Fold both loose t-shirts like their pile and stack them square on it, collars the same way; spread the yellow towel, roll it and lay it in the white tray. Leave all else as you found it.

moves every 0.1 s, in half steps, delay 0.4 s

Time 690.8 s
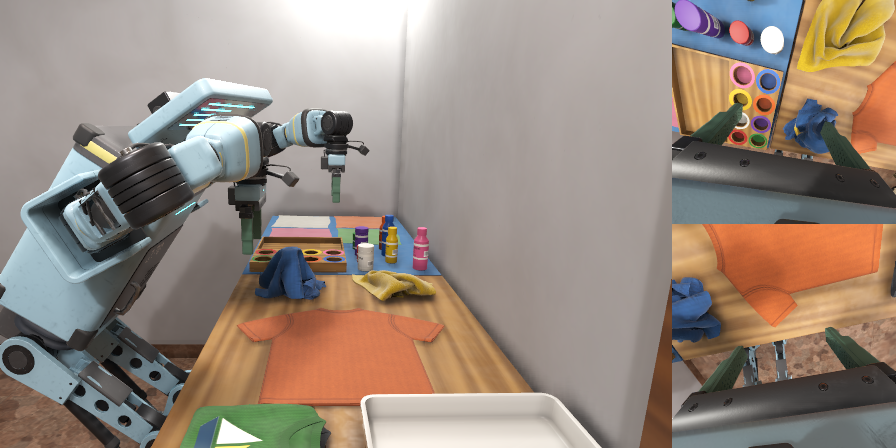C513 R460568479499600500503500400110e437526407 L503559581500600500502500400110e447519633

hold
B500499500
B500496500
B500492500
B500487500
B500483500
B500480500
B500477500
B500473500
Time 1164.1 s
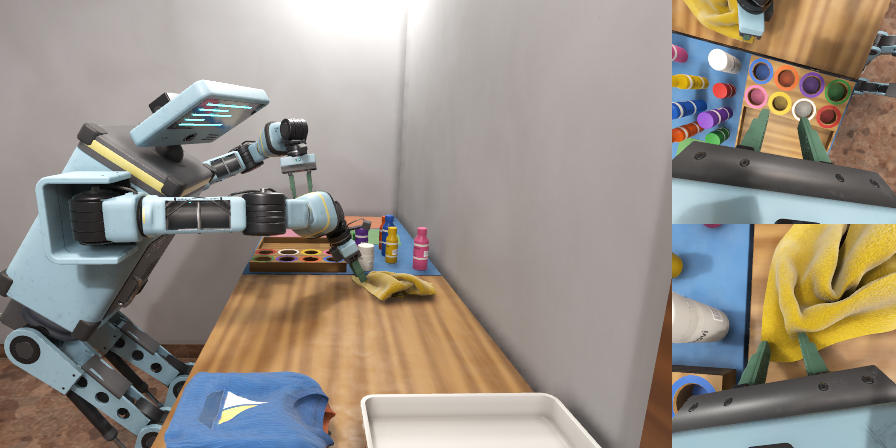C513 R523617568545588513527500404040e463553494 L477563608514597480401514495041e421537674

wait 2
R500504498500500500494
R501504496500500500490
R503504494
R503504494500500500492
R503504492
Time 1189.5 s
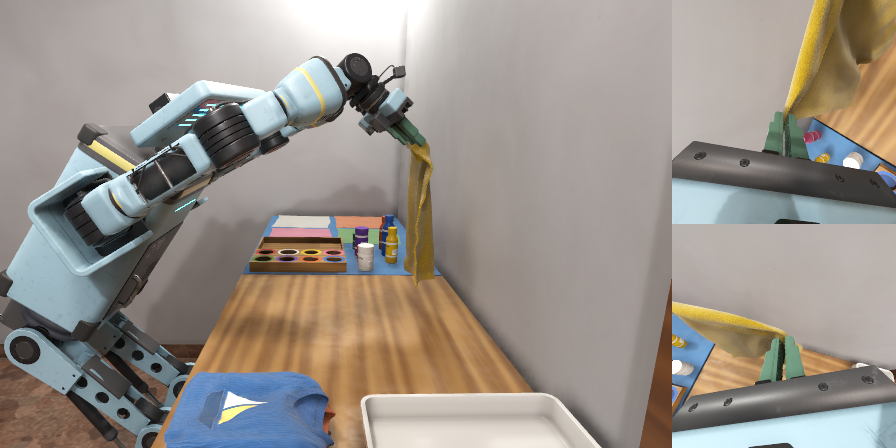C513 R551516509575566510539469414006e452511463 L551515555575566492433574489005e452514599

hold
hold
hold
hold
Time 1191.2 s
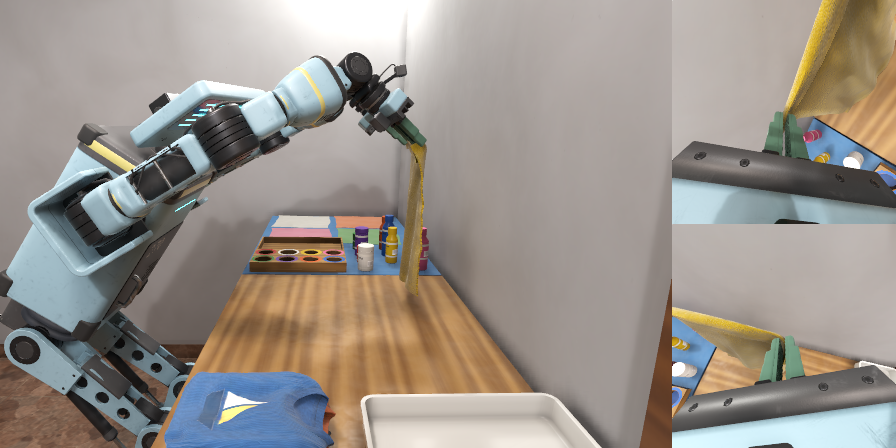C513 R551516508574566511538472412006e452511462 L551515556575566492433574488005e453514600

hold
hold
hold
hold
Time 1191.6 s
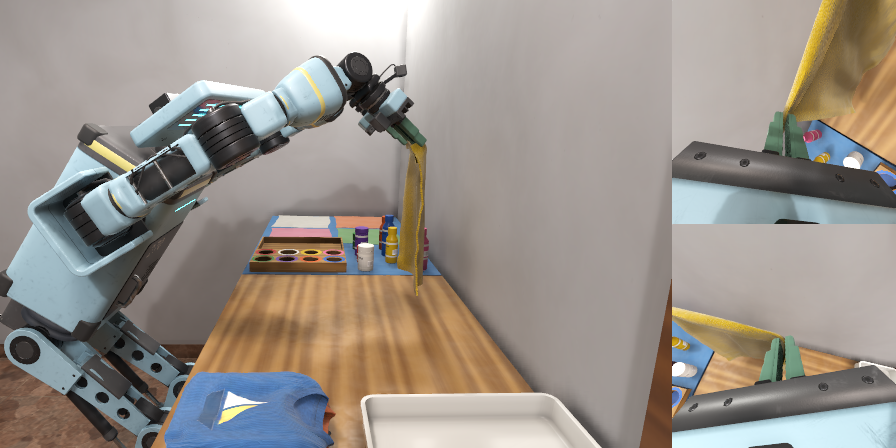C513 R551516508574566511538472412006e452511462 L551515556575566492433574488005e453514600

hold
hold
hold
hold
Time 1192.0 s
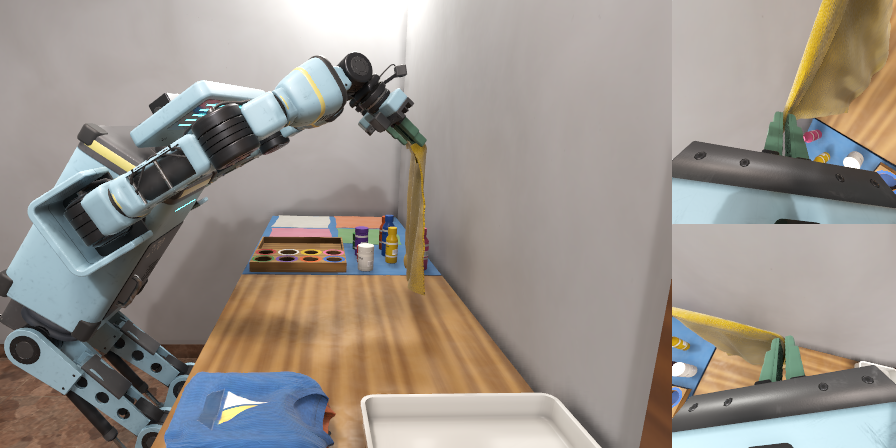C513 R551516508574566511538472412006e452511462 L551515556575566492433574488005e453514600

hold
hold
hold
hold
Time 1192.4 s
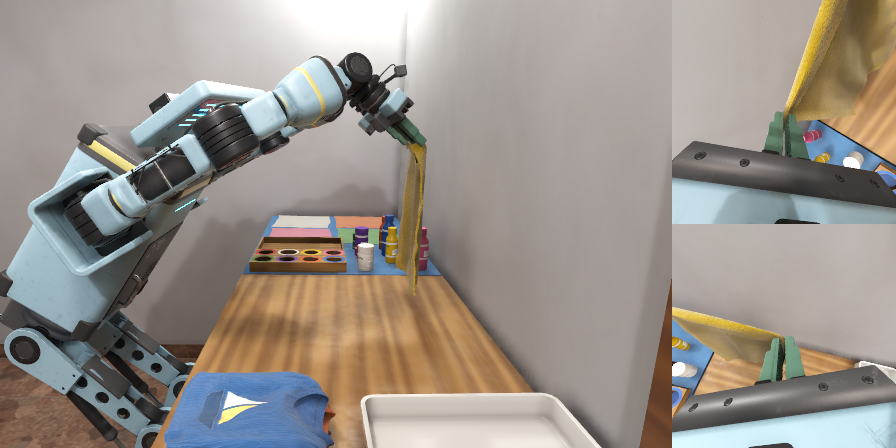C513 R551516508574566511538472412006e452511462 L551515556575566492433574488005e453514600

hold
hold
hold
hold
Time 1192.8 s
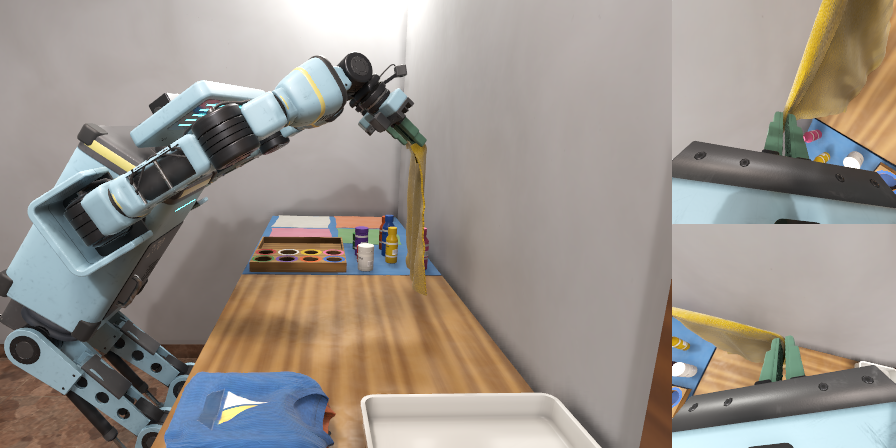C513 R551516508574566511538472412006e452511462 L551515556575566492433574488005e453514600

hold
hold
hold
hold
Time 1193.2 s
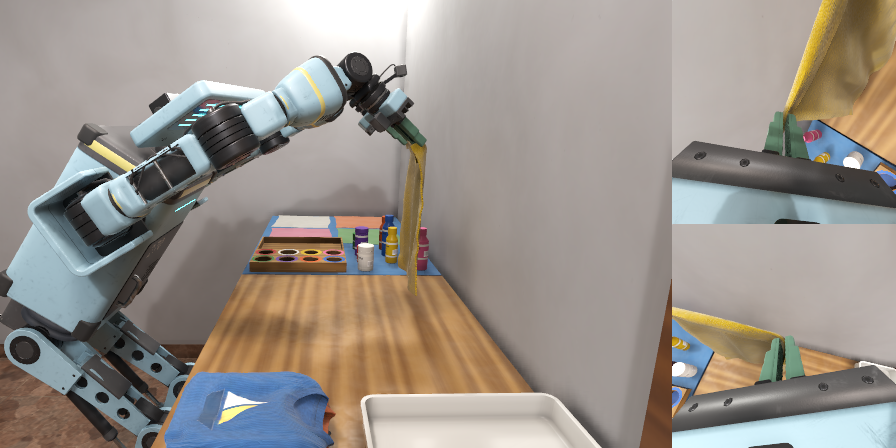C513 R551516508574566511538472412006e452511462 L551515556575566492433574488005e453514600

hold
hold
hold
hold
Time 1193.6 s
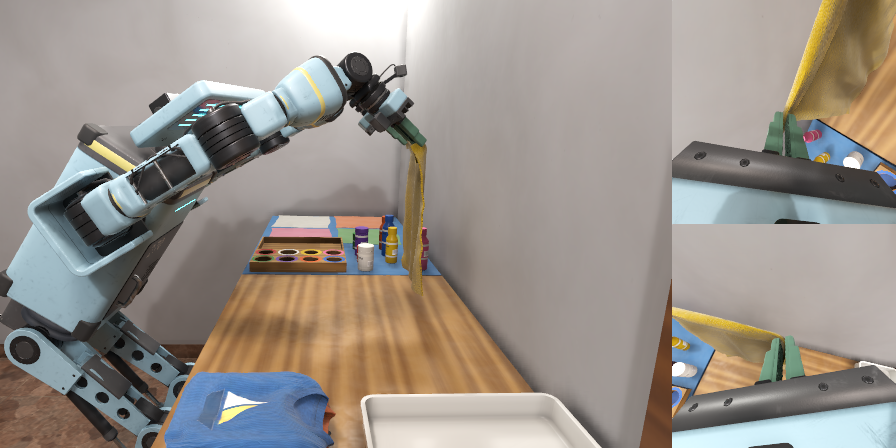C513 R551516508574566511538472412006e452511462 L551515556575566492433574488005e453514600

hold
hold
hold
hold
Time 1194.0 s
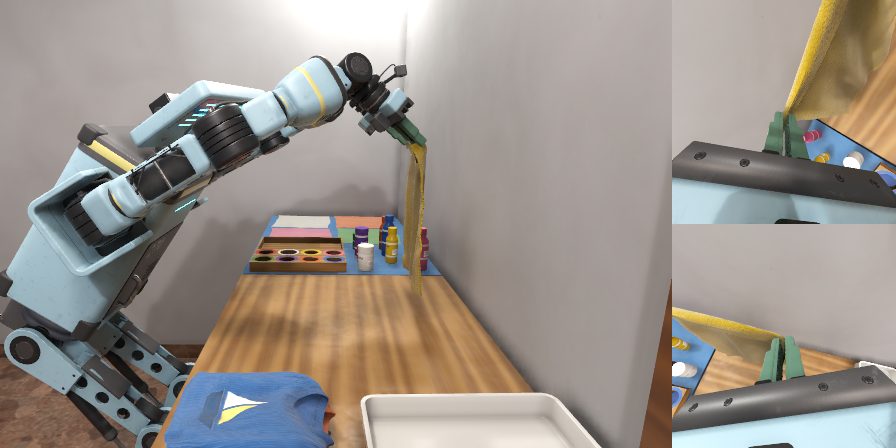C513 R551516508574566511538472412006e452511462 L551515556575566492433574488005e453514600

hold
hold
hold
hold
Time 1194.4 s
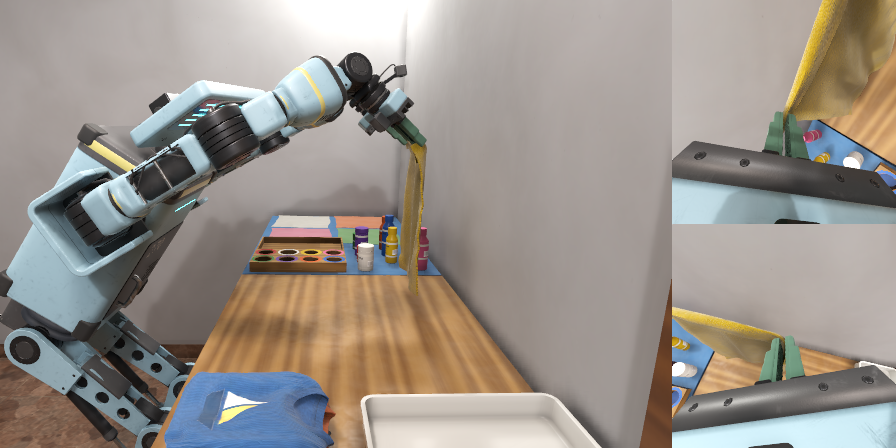C513 R551516508574566511538472412006e452511462 L551515556575566492433574488005e453514600

hold
hold
hold
hold
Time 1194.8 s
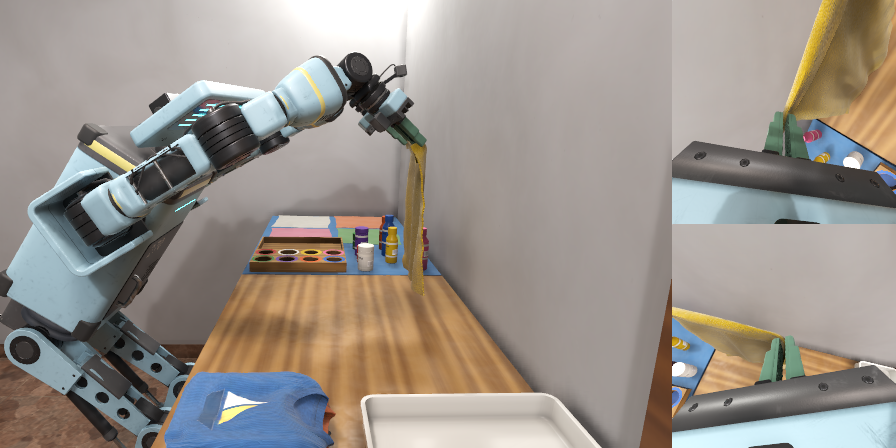C513 R551516508574566511538472412006e452511462 L551515556575566492433574488005e453514600

hold
hold
hold
hold
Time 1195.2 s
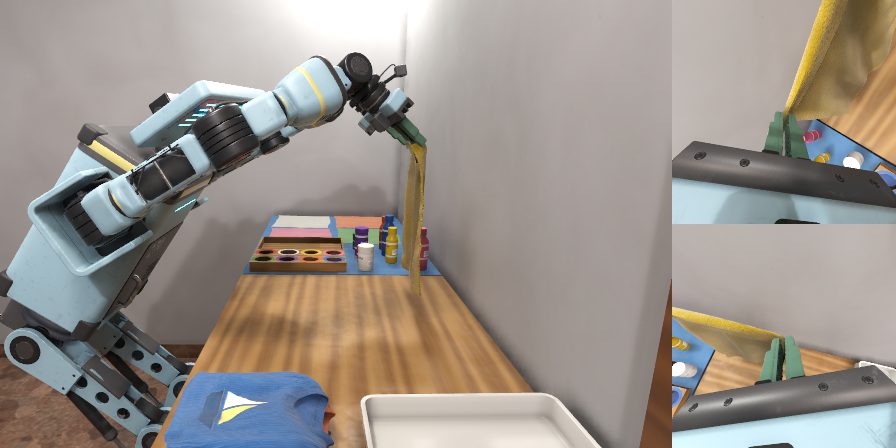C513 R551516508574566511538472412006e452511462 L551515556575566492433574488005e453514600

hold
hold
hold
hold
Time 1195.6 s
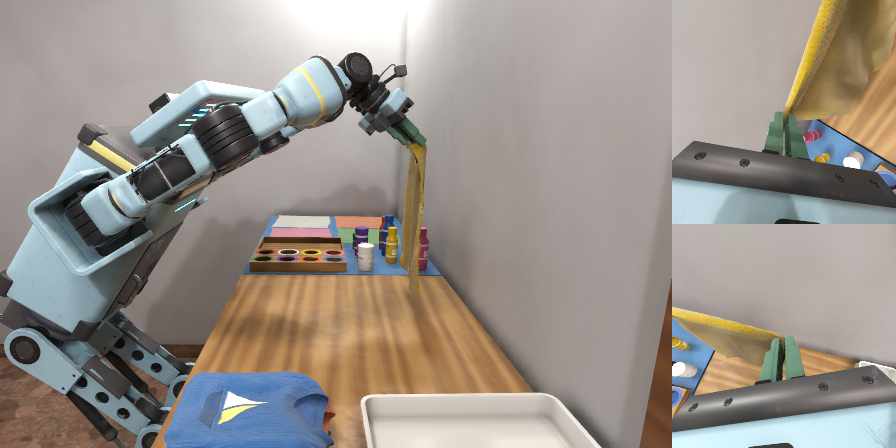C513 R551516508574566511538472412006e452511462 L551515556575566492433574488005e453514600

hold
hold
hold
hold
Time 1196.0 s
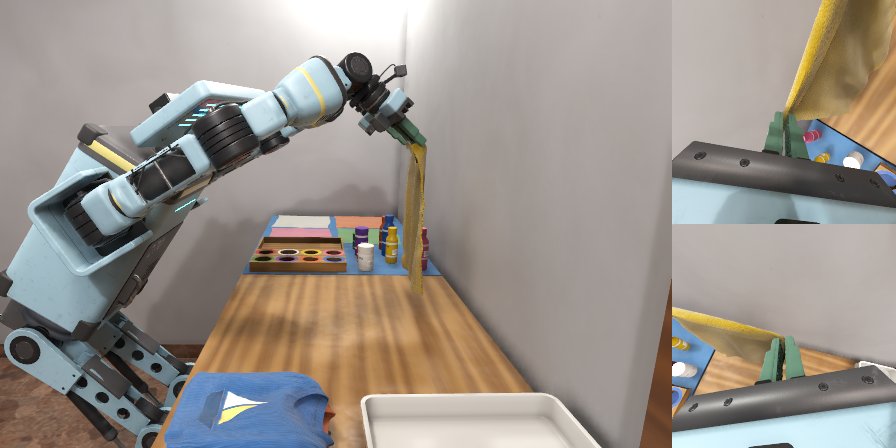C513 R551516508574566511538472412006e452511462 L551515556575566492433574488005e453514600

hold
hold
hold
hold
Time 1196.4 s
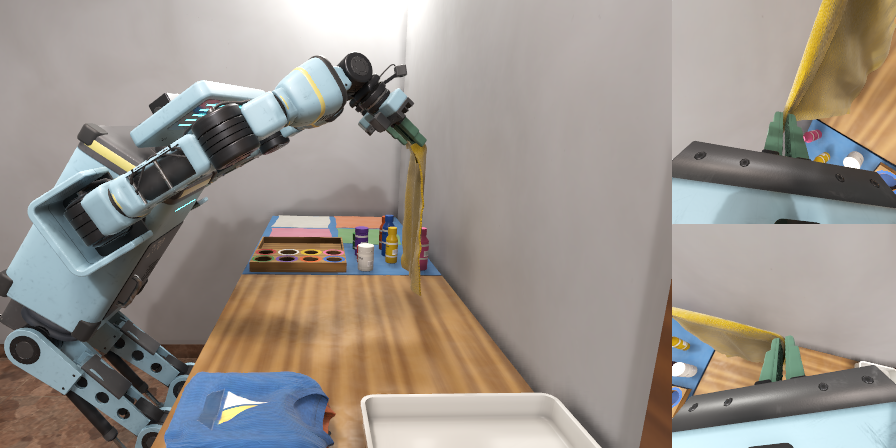C513 R551516508574566511538472412006e452511462 L551515556575566492433574488005e453514600

hold
R512502498500502498500 L516500502
R526504500500504498500e502494527 L528502502500498498500
R529508498502504498500e502492527 L528506500501498496500
R522506499503504496500 L522508503
R514508498501504496500 L514508502501500496500
R509510497 L506510501501500496500
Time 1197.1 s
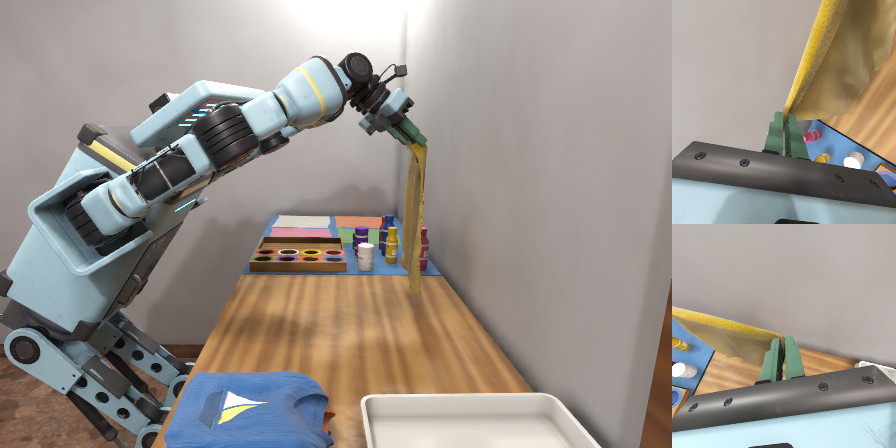C513 R552516508575565511538472412006e452511463 L552515556575566492433574488005e453514598

R498516498 L500516502
R490522498500500502500 L491520503500498502500
R482526497498498502500 L482526501
R474530496498498502500 L474530500502500502500e503502557
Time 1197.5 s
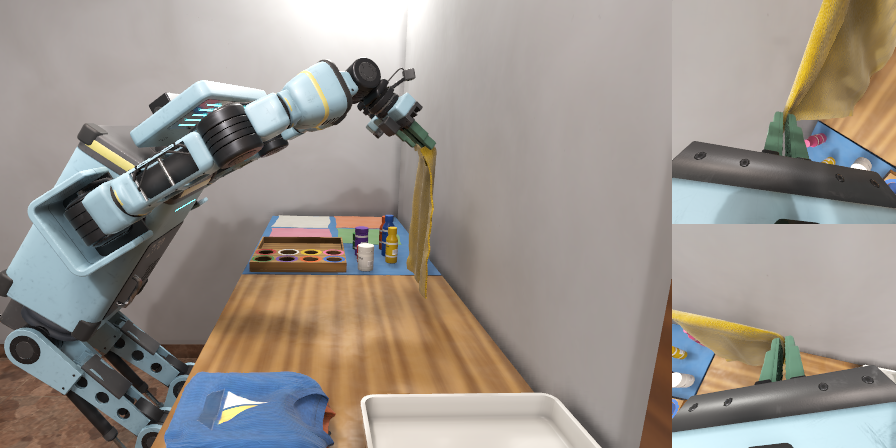C513 R557518508576564510535472410006e453511466 L556517556576565492435575488005e453516592

R468536497497498504500 L469536501501500504500
R464538499497498504500 L465536501
R462540498495498503500 L462540500499500504500
R460542498495498505500 L459542502499500506500
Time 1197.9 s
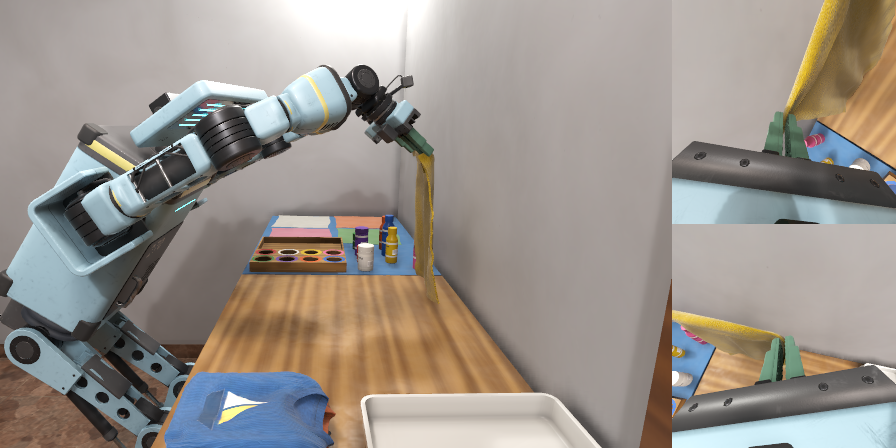C513 R555522508576564510536472411006e452512462 L555521556576565492435575488005e454517600

R456544497495498507500 L453546501499500508500
R452548497497496508500 L451548501501502508500
R448550496497496508500 L447550500501502506500e493504543
R448550498495496505500e494520463 L447550500501500506500
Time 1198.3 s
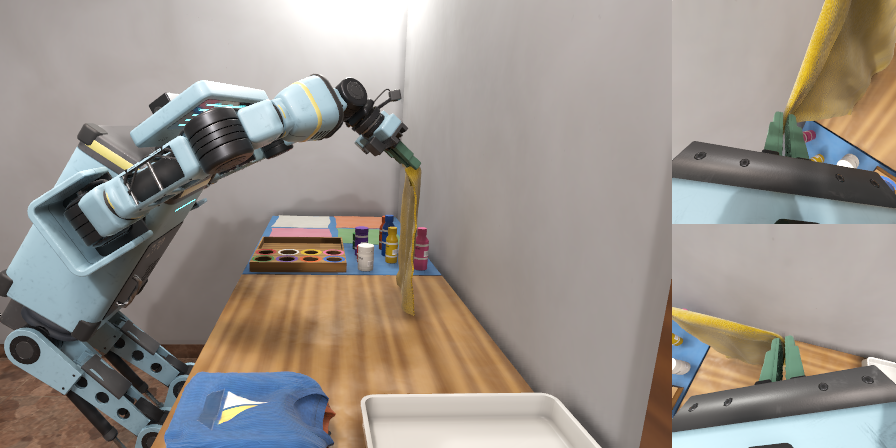C513 R548530508574566511538471412006e450513453 L547529556575566492433574488005e455519612

R448548498495496507500e495526465 L447550500501500508500
R448550498497496510500e492518471 L447550500500500510500
R446550498497496510500e488510472 L445552500500500512500
R444550497497496510500e488508474 L443550499500502510500
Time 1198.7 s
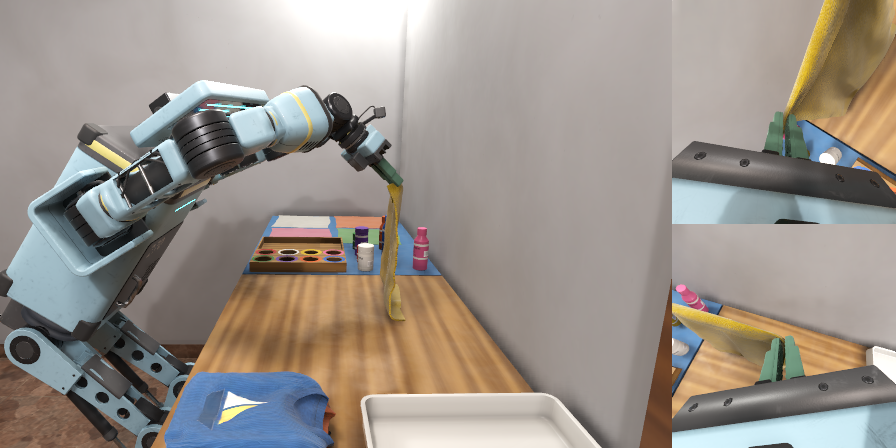C513 R538540507571570511542471414006e447514445 L537539556571570491430570489006e454521622

R444552497497496510500 L443552499500502510500
R446552498497496510500 L443550499498500510500
R443552499497496510500 L443550499498500510500
R443550499497494510500 L443550499500502512500
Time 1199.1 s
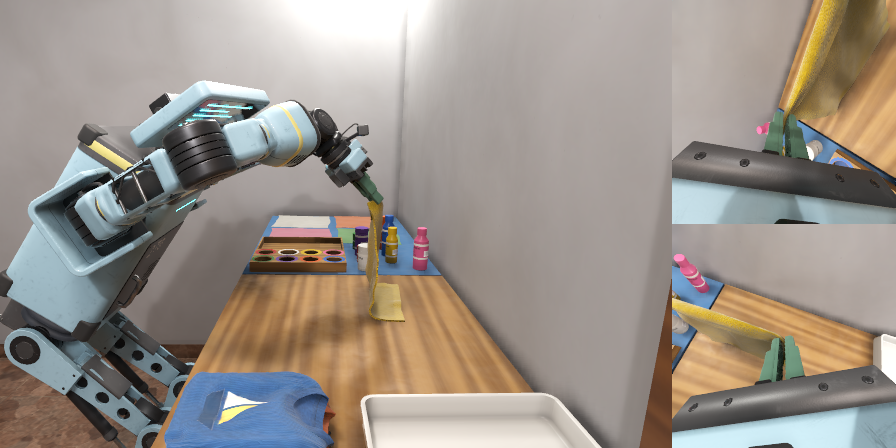C513 R526551507567574511546471416006e446518438 L526549556567574491426566489006e453523628

R444552497496494512500 L441552499502502514500
R441554499496492516500 L440552497500502516500
R441554499495492517500 L441554499500502516500e498510512
R439554499496492516500 L441554501500502516500
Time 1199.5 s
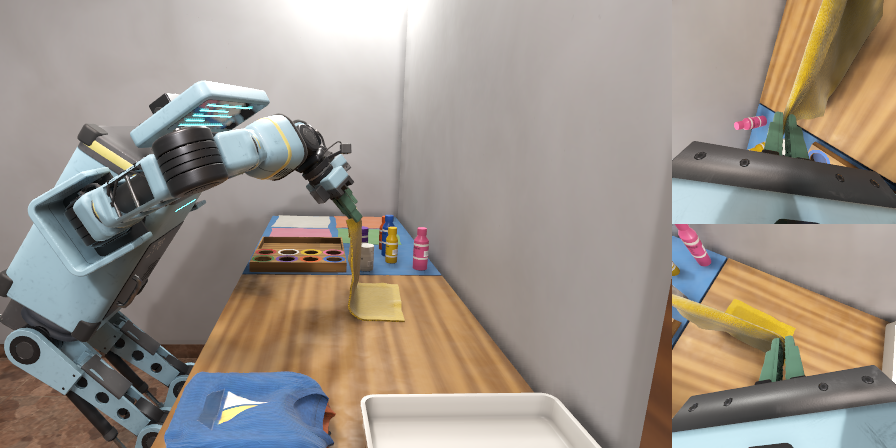C513 R514561507561578512551473418005e444521433 L514560555562578490421561490006e452526633

R439554499496492516500e494508487 L439552499500502516500
R443552499496492516500 L442552497501502518500
R445546500496492516500 L445548500501502518500
R445546500495492517500 L447544500500502516500
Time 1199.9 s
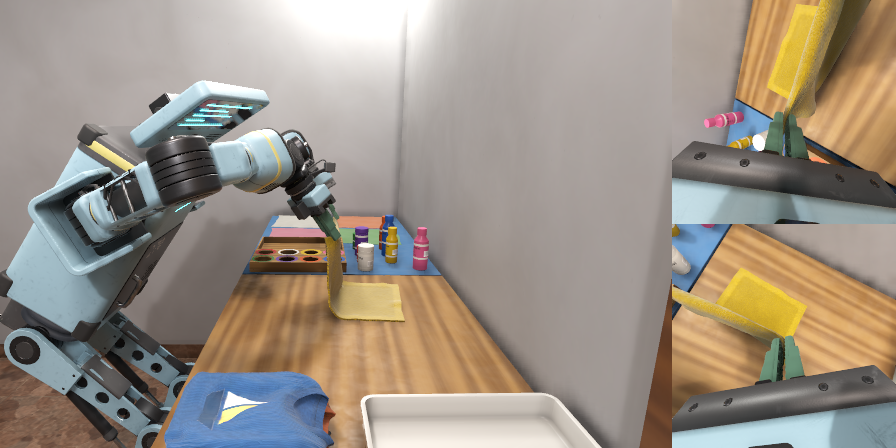C513 R502573507552584513558476422005e442524429 L501572555553584489415552491005e452530637

R449542500497492518500 L450540498499504518500
R452540499499492520500 L450540498499504520500
R454536499499492520495 L452538499499504522500
R452536499499492520500e500508498 L454536499501502522500
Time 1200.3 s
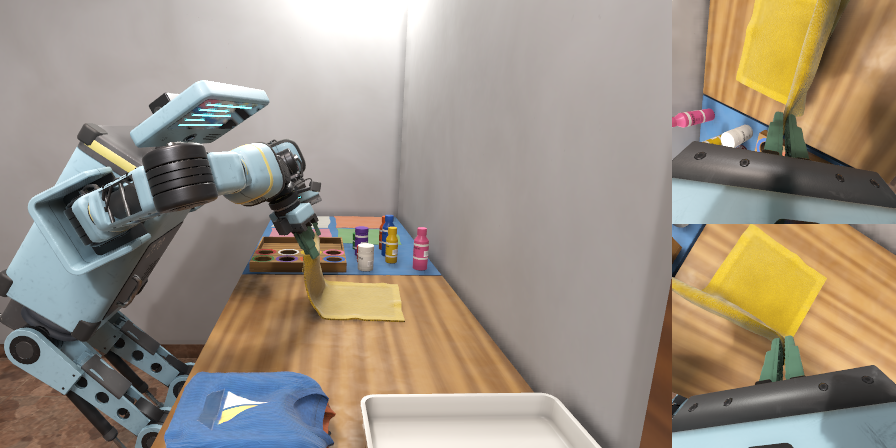C513 R489584507542590513565481427005e442526426 L488583555542590488409541492005e453534638

R456534499499492520500 L456532499501502520500
R458530500499492520500 L456530497499504520500e504512501
R462526500499492522500 L462528498499504522500
R465524501499492522500 L465524501501502522500
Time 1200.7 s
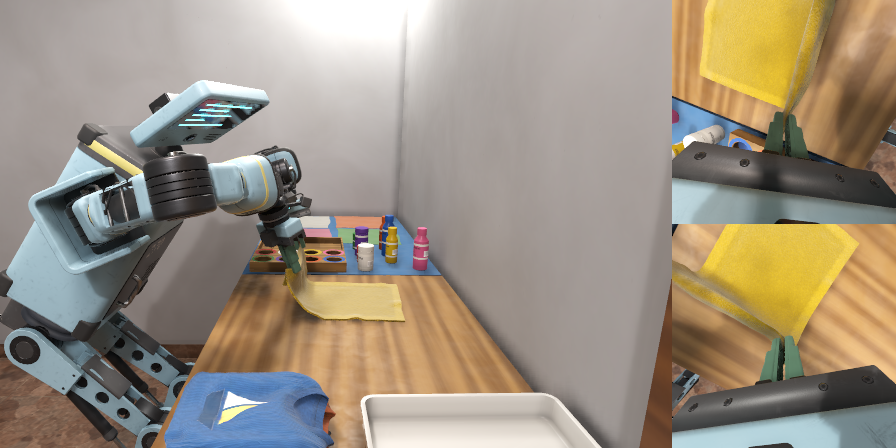C513 R478592507528595514571489431004e442530425 L478591555528595487404528494005e453538640

R470522499499494522500 L467520501501502522500
R470520499498494524500 L470518499500504524500
R470516499500494526500 L472518500500504526500
R474514500500494526500 L474518500498504526500
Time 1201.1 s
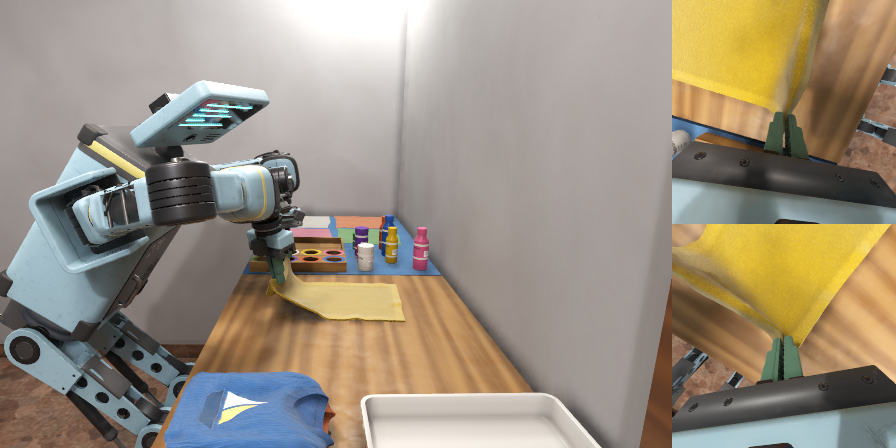C513 R469599507513598514576500435003e443532425 L468598555513598486401512497005e454542640

R476514500500494526500 L476516498498504526500
R478512501500494526500e509512505 L476512498500504526500
R480510501502494525500e507510505 L480510499500504524500
R482508499501494522500e507510505 L484508502501502522500
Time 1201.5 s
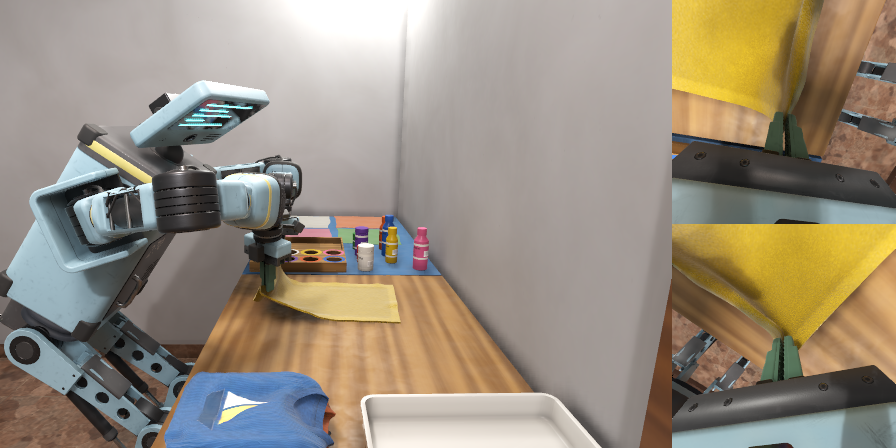C513 R462603506495599514578513439003e444536426 L462602555495599486400494499005e454546639

R488506500500496516500 L490504500500502514500
hold
R500498500 L498500500500500502500
hold
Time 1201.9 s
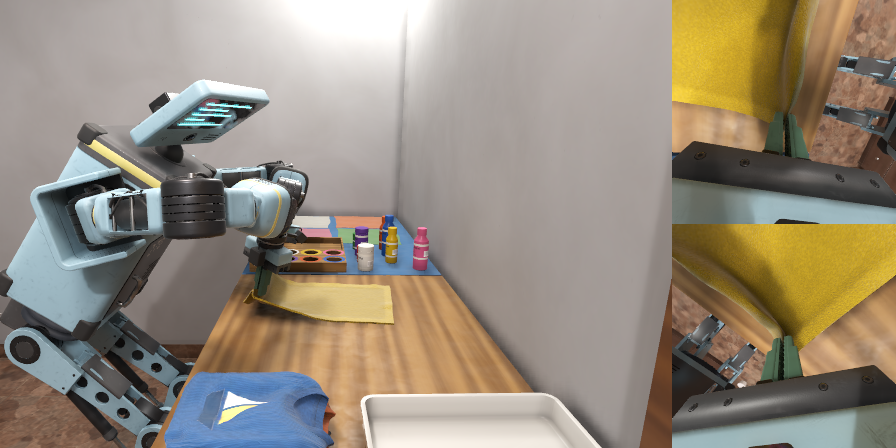C513 R457606506476596513577527442003e446538427 L457605554476596486403476502005e455551638

hold
hold
hold
hold
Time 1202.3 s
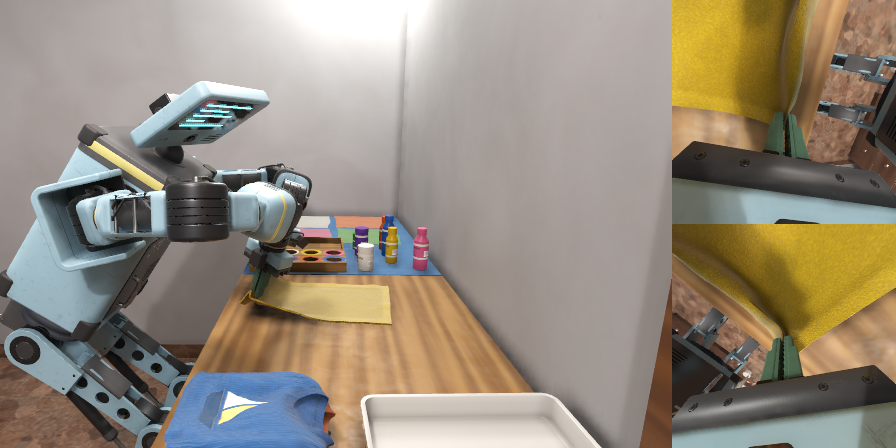C513 R456606507469594513576533443003e447540428 L455605554469594486405469503005e455553638

R496514499 L498512500
R492526499 L494524501502500498500
R492528501 L492528501
R494524501498500500500 L492526499e500506498
R494522501 L494524499
R496520499498500498500 L494520499502500498500
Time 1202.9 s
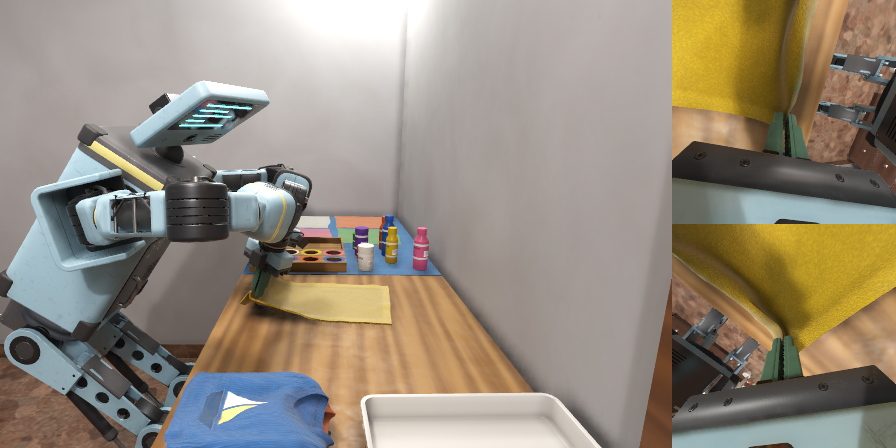C513 R456607506469594513576532443003e447540428 L455606554469594486405469503005e455553638

R496518499498502490500 L496516499503498490500
R498516500495506479500 L496512499503498478500
R498512500494506473500 L496510499502498472500
R498512500494506473500e499480504 L498510500502498472500
